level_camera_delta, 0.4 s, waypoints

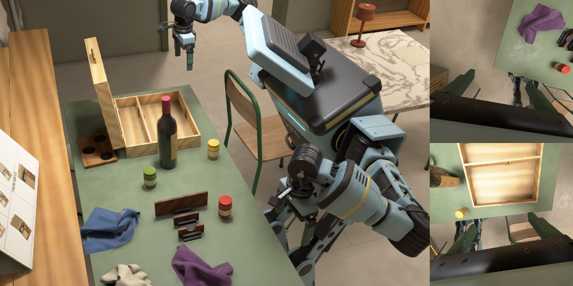R -90 881 1615, 0 100 0, -43 0 90, 110. L 231 909 816, 0 100 0, -43 0 90, 110. Base. Camera 1192, 2 62 78, 100 -3 0

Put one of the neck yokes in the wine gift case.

R504539495491514496500 L500500500 B500500500
